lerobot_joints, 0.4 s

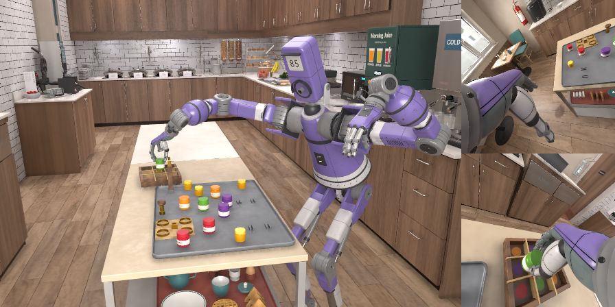R joints 147 64 -120 81 64 -76 83, 586 -507 118, 1 0 -100, 47 -88 0, 33, tips 15 23 124, 24 71 125, 6 72 125, -10 42 56. L joints 148 93 -70 118 94 -97 26, 388 392 300, 0 0 -100, -100 0 0, 96, tips 15 12 123, 21 -106 124, 4 -106 125, -13 -107 122. Torso joints 325. Base. Camera 1498 1055 632, -63 -73 -27, -75 66 -2
{"right_j1.pos": 146.8, "right_j2.pos": 63.7, "right_j3.pos": -120.1, "right_j4.pos": 80.8, "right_j5.pos": 64.3, "right_j6.pos": -75.6, "right_j7.pos": 83.2, "right_grip.pos": 35, "right_thumb_x.pos": 15.0, "right_thumb_y.pos": 23.0, "right_thumb_z.pos": 124.3, "right_index_x.pos": 23.7, "right_index_y.pos": 70.9, "right_index_z.pos": 125.5, "right_middle_x.pos": 6.2, "right_middle_y.pos": 71.6, "right_middle_z.pos": 125.3, "right_ring_x.pos": -9.8, "right_ring_y.pos": 42.2, "right_ring_z.pos": 56.0, "left_j1.pos": 147.8, "left_j2.pos": 92.8, "left_j3.pos": -69.6, "left_j4.pos": 118.3, "left_j5.pos": 94.4, "left_j6.pos": -96.7, "left_j7.pos": 25.9, "left_grip.pos": 100, "left_thumb_x.pos": 15.0, "left_thumb_y.pos": 12.0, "left_thumb_z.pos": 123.1, "left_index_x.pos": 21.1, "left_index_y.pos": -105.7, "left_index_z.pos": 124.2, "left_middle_x.pos": 4.0, "left_middle_y.pos": -106.2, "left_middle_z.pos": 125.3, "left_ring_x.pos": -12.5, "left_ring_y.pos": -106.9, "left_ring_z.pos": 121.5, "t1.pos": 325.1, "forward.pos": 0.0, "left.pos": 0.0, "turn_left.pos": 0.0}

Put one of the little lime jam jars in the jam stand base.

{"right_j1.pos": 147.4, "right_j2.pos": 78.1, "right_j3.pos": -116.2, "right_j4.pos": 94.2, "right_j5.pos": 58.0, "right_j6.pos": -80.7, "right_j7.pos": 82.3, "right_grip.pos": 19, "right_thumb_x.pos": 16.9, "right_thumb_y.pos": 44.7, "right_thumb_z.pos": 118.4, "right_index_x.pos": 22.0, "right_index_y.pos": 58.9, "right_index_z.pos": 122.7, "right_middle_x.pos": 6.2, "right_middle_y.pos": 61.7, "right_middle_z.pos": 122.4, "right_ring_x.pos": -9.8, "right_ring_y.pos": 42.2, "right_ring_z.pos": 55.9, "left_j1.pos": 147.7, "left_j2.pos": 92.8, "left_j3.pos": -69.7, "left_j4.pos": 118.3, "left_j5.pos": 94.3, "left_j6.pos": -96.6, "left_j7.pos": 25.9, "left_grip.pos": 100, "left_thumb_x.pos": 15.0, "left_thumb_y.pos": 12.0, "left_thumb_z.pos": 123.1, "left_index_x.pos": 21.1, "left_index_y.pos": -105.7, "left_index_z.pos": 124.2, "left_middle_x.pos": 4.0, "left_middle_y.pos": -106.2, "left_middle_z.pos": 125.3, "left_ring_x.pos": -12.5, "left_ring_y.pos": -106.9, "left_ring_z.pos": 121.5, "t1.pos": 325.4, "forward.pos": 0.0, "left.pos": 0.1, "turn_left.pos": 0.0}
